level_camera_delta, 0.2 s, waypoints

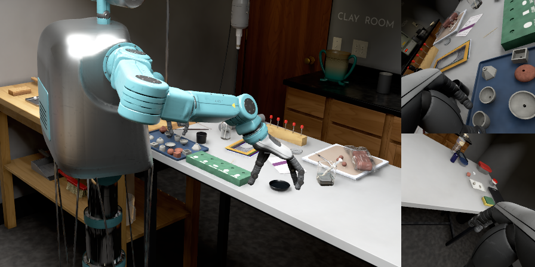R 216 607 1282, 0 100 1, 100 0 -2, 96, tips 15 -12 123, 21 106 124, 4 106 125. L -59 781 2089, 0 100 0, -100 0 8, 20, tips 15 -22 124, 15 -71 126, 6 -44 74. Base. Camera 829, 1 35 94, 100 -4 0

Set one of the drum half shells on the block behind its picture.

R500500500 L500514500500500500501t500500500i500500500m500500500 B500500500
